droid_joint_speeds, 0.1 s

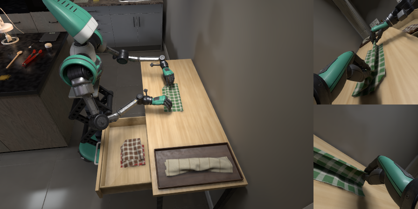R joints 17 39 -44 105 -45 -53 87, 564 -200 906, 69 -12 -71, 70 -13 70, 0, tips 14 43 124, 17 54 126, 4 52 126, -13 47 121, -28 49 109. L joints 47 12 -24 53 88 -70 -78, 591 37 907, 9 -46 -88, -19 86 -47, 0, tips 15 -38 124, 23 -50 126, 3 -48 125, -13 -47 122, -28 -49 110. Torso joints 317. Base. Camera 354 -1139 1863, 9 71 -70, 99 -12 0

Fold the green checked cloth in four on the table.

[0.04, -0.01, 0.01, 0.00, 0.05, 0.00, -0.05, 1.00, 0.000, 0.000, 0.000, 0.000, 0.000, 0.000, 0.000, 0.000, 0.000, 0.000, 0.000, 0.000, 0.000, 0.000, 0.000, 0.03, 0.00, -0.01, 0.00, -0.03, 0.03, 0.15, 1.00, 0.000, 0.000, 0.000, 0.000, 0.000, 0.000, 0.000, 0.000, 0.000, 0.000, 0.000, 0.000, 0.000, 0.000, 0.000, 0.000, 0.000, 0.000, 0.00]
